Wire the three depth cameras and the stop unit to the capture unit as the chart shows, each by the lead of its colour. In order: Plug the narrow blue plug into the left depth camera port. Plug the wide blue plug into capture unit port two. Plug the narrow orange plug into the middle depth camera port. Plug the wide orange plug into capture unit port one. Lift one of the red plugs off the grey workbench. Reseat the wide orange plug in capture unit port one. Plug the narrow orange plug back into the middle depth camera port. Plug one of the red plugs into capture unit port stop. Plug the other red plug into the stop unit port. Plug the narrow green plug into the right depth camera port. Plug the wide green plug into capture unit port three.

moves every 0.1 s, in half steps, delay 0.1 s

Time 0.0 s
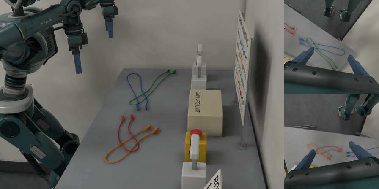C525 R435614560499600501481499598110e376578518 L457611659500600500480500598110e427584722

hold
R500494500 L500494500
R500480500e500482500 L500480500e500480500
R500464500e500464500 L500462500e500464500
R500454500e500454500 L500454500e500454500
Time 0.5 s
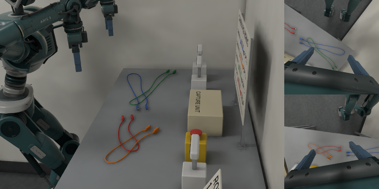C525 R435611560499600500481499598110e376577518 L457608659500600500480500598110e427582722

R500456500e500456500 L500456500e500456500
R500462500e500458500 L500464500e501460502
R500480500e499474498 L500480500e501476502
R500494500 L500494500
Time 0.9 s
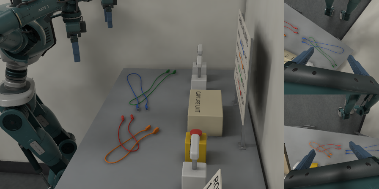C525 R435602560499600500481499598110e376568518 L457599659500600500480500598110e427573722

hold
hold
hold
hold
B501498498
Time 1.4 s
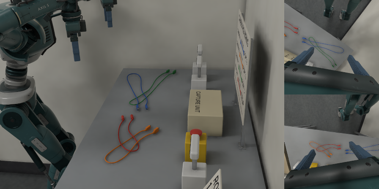C525 R435602560499600501481499598110e376566518 L457599659500600500480500598110e427572722

B503494494
B506488488
B508483483
B511478478
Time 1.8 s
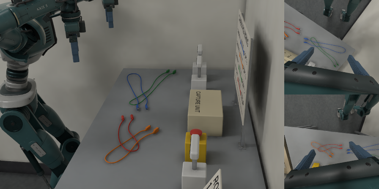C525 R435602555499600500483500599110e376566515 L459599654500600500482500598110e430572719

B513473473
B515469469
B516466466
B516463463
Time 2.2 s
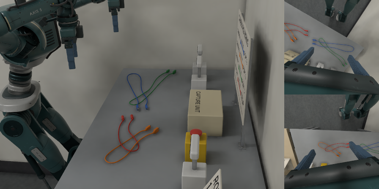C525 R435602538499600500492499600110e373566504 L467599634500600500491500600110e442572703

B517462462
B517462462
B517463462
B517463463
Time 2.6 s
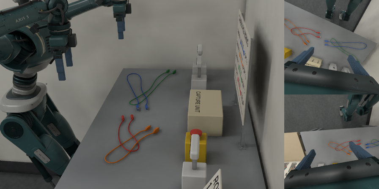C525 R433602515499600501503499600110e367566489 L475599607500600500502500600110e458572679

B516465466
B515469469
B513473472
B511477477
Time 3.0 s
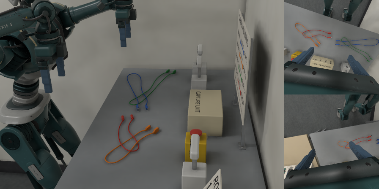C525 R429602495500600501512499599110e361566475 L480599582500600500511500599110e470572654

B508482482
B506487487
B504493492
hold
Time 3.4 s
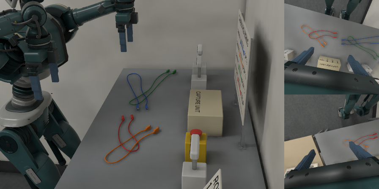C525 R426602485500600501517499598110e356566467 L481599570500600500516500599110e476572641

hold
hold
hold
hold
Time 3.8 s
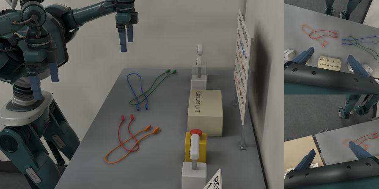C525 R426602486500600501518499598110e356566467 L482599570500600500517500599110e476572640

hold
hold
R508534504502506499460 L507510520493500495460e502498537
R516570507503512500460 L516520541485500489460
R523598512504516499460 L523530562480498485460
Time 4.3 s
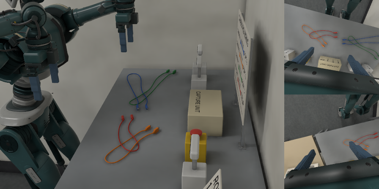C525 R426602485500600501518499598110e356567467 L482599570500600500517500599110e477572642

R526612512504518499460 L526534569476498484460
R527618511505520496460 L528536571475498482460
R529620513505520496460 L528534571475498482460
R527618514505520496460 L525534570476496484460
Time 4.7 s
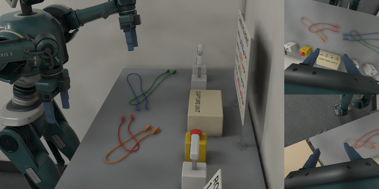C525 R431624487500600504530496595078e360571464 L487605583512598484516514598076e477579665

R529614520505522496462 L528534571476494484463
R539602538503526497500 L528534571476494484500
R550584560502528499500 L526536572476494484500
R558554582500530497500e590670493 L528536571476492484500
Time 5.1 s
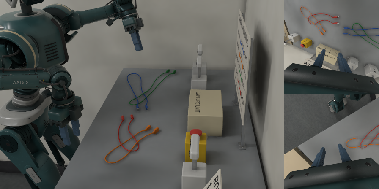C525 R438651492503600507547493588037e369584459 L493613600526590466516531594035e468590688

R560526598499530498500e609666516 L528536571476490484500
R561506608497530500500e627646537 L528534571474490485500
R561502611498530501500e638612557 L526536572474490485500
R559500612498530501500e637562558 L527536574474490485500
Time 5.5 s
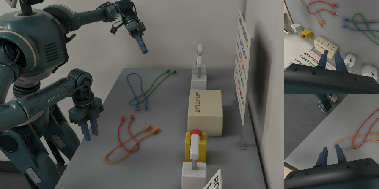C525 R451659511504600505565493576026e392618461 L499621614539579452514546588025e451598708

R556502612498528501500e631516555 L526534572474488485500
R557502609498528501500e626484554 L528534571474486485500
R557502609500528500500e618472561 L528536571476486486500
R555502607500528500500e607476572 L526542569477486488500
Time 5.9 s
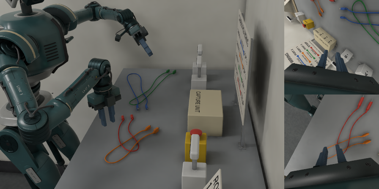C525 R463660534503600503579496561026e420624473 L505629630552564443513560579025e430598720

R557502606500528500500e597480583 L523550562480488488500
R558502608501528502500e586490595 L516564544485490492500
R558502608501528502500e574498602 L509574524491494495500
R557504609501530502500 L504566507
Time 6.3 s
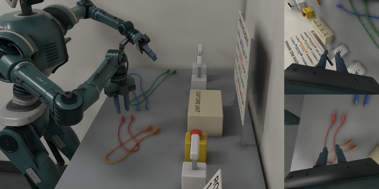C525 R475660556503600501590497543026e442620491 L510639642562551440512570571025e420595723

R557502609501530502500 L500550503
R557504609501528502500 L498526501
R557508606501528502500
R551530596503524500500 L500500500
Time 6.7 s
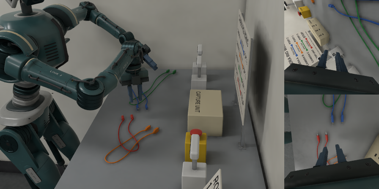C525 R488661579501600499597500523026e453620515 L510650643563549439512571570025e422597722

R542554579503520500500 L500500500
R526566546502512499500
R510560518e494516518
R500540500e495514497
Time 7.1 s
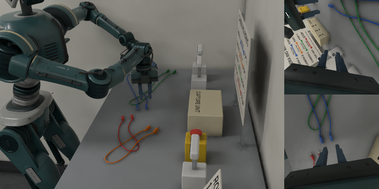C525 R496670595500600499600500509026e456621534 L510650644563549439512571570025e422597722

R500516497503500500500
hold
hold
hold
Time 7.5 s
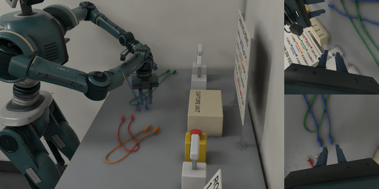C525 R496675595500600500600500508026e455622534 L510650643563549439512571570025e422597722

R501504502
R501508504500498500500
R501512504500496500500
R501512504500496500500
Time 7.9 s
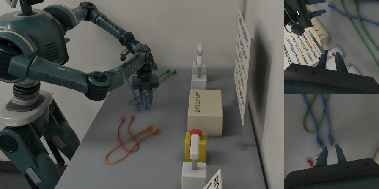C525 R497676596500600500600500509026e455623534 L510650643563549439512571570025e422597722

R501512504500496500500
R501510504
R501510504500496500500
R501510504
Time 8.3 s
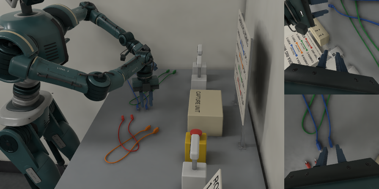C525 R497678597500600500599500512026e455624535 L510650643563549439512571570025e422597722

R500512500
R500512497
R501510494
R501510494
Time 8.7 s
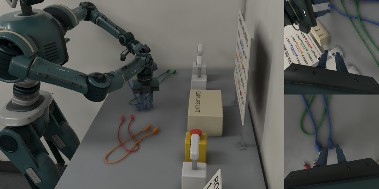C525 R497680597500600500599500513026e454625536 L510650643563549439512571570025e422597722

R499510493
R498512494
R499512496
R499510496
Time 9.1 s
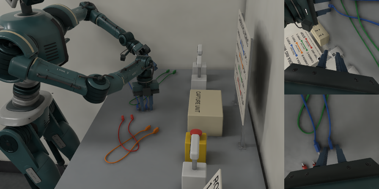C525 R497682596500600500599500513026e454626535 L510650643563549439512571570025e422597722

R500500500
hold
hold
hold
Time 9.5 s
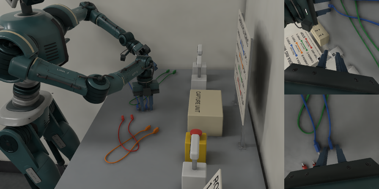C525 R497682595500600500599500513026e454626535 L510650643563549439512571570025e422597722

hold
hold
R501500502500500500474
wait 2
R500500500
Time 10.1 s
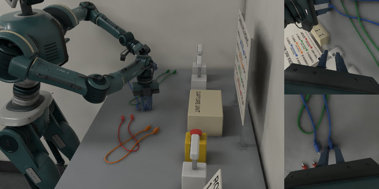C525 R497682596500600500599500513015e454626535 L510650643563549439512571570025e422597722

hold
hold
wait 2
R500470500500496497500 L495504478
R503440497502488493500 L491508455
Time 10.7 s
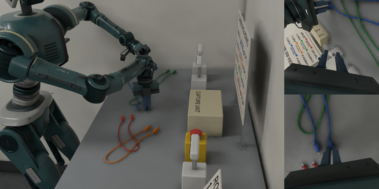C525 R497682596500600500599500513008e454626535 L510650643563549439512571570025e422597722

R510438497506468482500 L489510436
R518456493510450471500 L489512431
R519472492513440466500 L488512426
R519480492517438468500e490498428 L487510428
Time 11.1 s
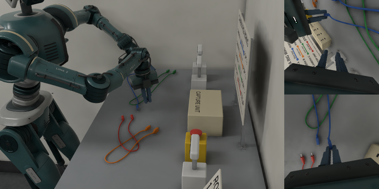C525 R499672595512599505593487533008e455622528 L508652632563549440512571570025e428603720

R519486495520438471500e484502427 L487510428
R520488493524438472500 L488512426
R519490492526438475500 L488512426
R519490492529438479500 L487512428e541548461
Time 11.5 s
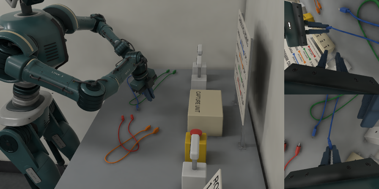C525 R503668593527592529564460565008e452623513 L506655616563549440512571570025e436614714

R518492493531438484500 L487512428
R519492492533440486500 L488512429
R518494493528450490500 L491510442
R512494495520464493500 L494506458
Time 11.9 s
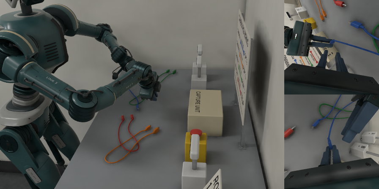C525 R507666592520578560526437573008e446627504 L503657601563549440511571570025e444625705

R506496501510480497500 L496504480
hold
L500500500
R500500500500500500500
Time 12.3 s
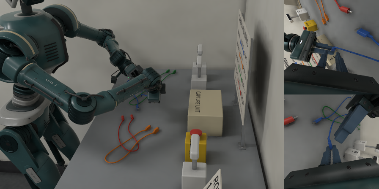C525 R509665591511571570512429570008e446629505 L502658596563549440511571570025e446629701

hold
L502502499
L509512495
L515522487500502500500
L515526480
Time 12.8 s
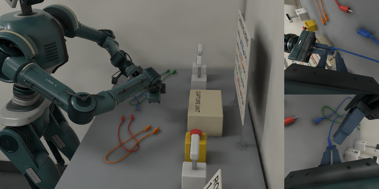C525 R509665591511571570512429570008e446629505 L504660595563549440512571570025e447630700

L509524480
L503520482
L501512489
L501506494
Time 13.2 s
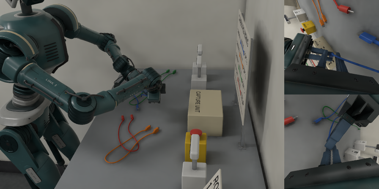C525 R509665591511571570512429570008e446629505 L505664591562549439512571570025e448633696

hold
hold
L499500498500500500475
hold
hold
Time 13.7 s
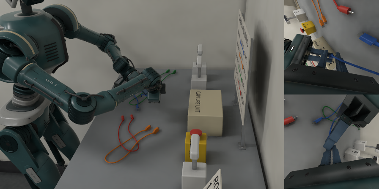C525 R509665591511571570512429570008e446629505 L506665590562549439512571570025e448634695

hold
hold
hold
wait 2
R500500500500500500515
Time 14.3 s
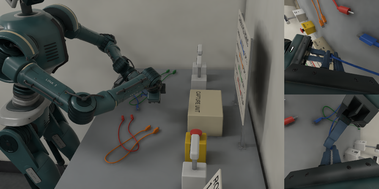C525 R509665591511571570512429570008e446629505 L505665590562549440512571570012e448634695

R500500500500500500512
hold
L501500502
R500490490
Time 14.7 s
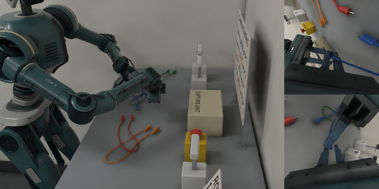C525 R509665591511571570512429570020e446629505 L505665590562549439512571570012e448634695

R503474472
R501458457 L507500518504500499500
R494452453 L517500548512500498500
R488446445500502500506 L528502581520500496500e493444545
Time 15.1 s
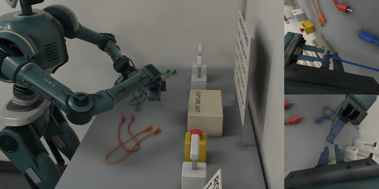C525 R509659585512571570512429570020e445627501 L506665593563550440512569571012e448633696

R482442434496508501500 L536502603525500495500e488432551
R472452429490520503500 L541500612527500495500e481432549
R464474434480538507500 L540502615529500494500e478438542
R460496445474550509500 L540502615529500494500
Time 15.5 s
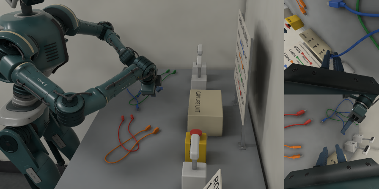C525 R504648571518575564520433572026e440622490 L514665614564558450515555582012e445621706

R460510455472554513500 L542502616530500496500
R461516459474556516500 L543502615529498497500
R464516460476556518500e502476493 L543502615527498495500
R462518461477556522500 L542502616529500494500
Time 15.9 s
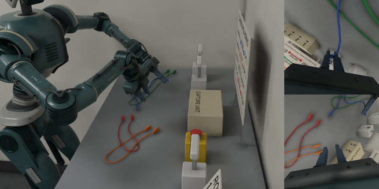C525 R495650561530588538554452569026e436616482 L523665638567565463516536592012e440610713

R462518461479556525500 L542500616529500494500
R462520461482556525500 L540502615530500496500
R462518461483556527500 L542502616530500496500
R462518461487554529500 L549512603527500495500
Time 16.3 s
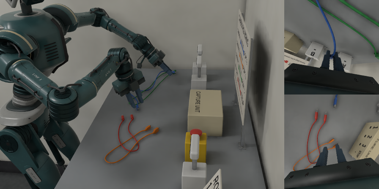C525 R487654553523596513585474546026e437613483 L531666663569569477517515597012e436605717

R462518461489554530500e503498500 L561528580525500495500
R467518463492550528500e500500500 L561542545517500496500
R474514472495538522500e496502495 L550544510
R483508483499524514500 L532534492e535516476
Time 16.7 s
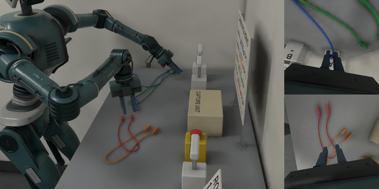C525 R480658546505600500599495513026e438613483 L543672677571570487517500598012e439607714

R491504492
R497500500500502503500 L503502495
hold
R501500502500500500500
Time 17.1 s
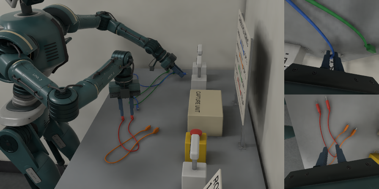C525 R478658544500600500600500506026e437614483 L546675676571569488517500599012e444609711

hold
L500500500
L504498502
L507496505
L509494505
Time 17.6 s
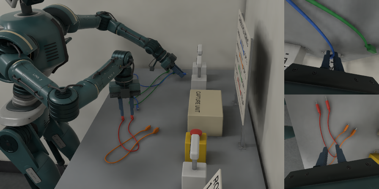C525 R478658544500600500600500506026e438614483 L546675676571569487517500599012e444609711

L508494506
L509492505501500502500
L508492506
L509494505
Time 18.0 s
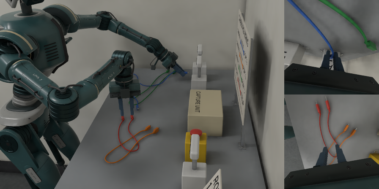C525 R478658544500600500600500506026e438614483 L548674677571570488517500599012e445608711

L508496506
L511496504
L511498501
L512498498
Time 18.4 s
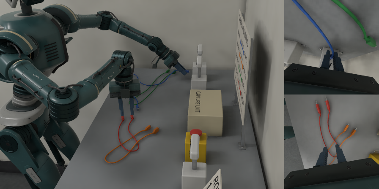C525 R478658544500600500600500506026e438614483 L550673678570570488517500599012e446608710

L513498497
L512500498
L512500498
L512500498
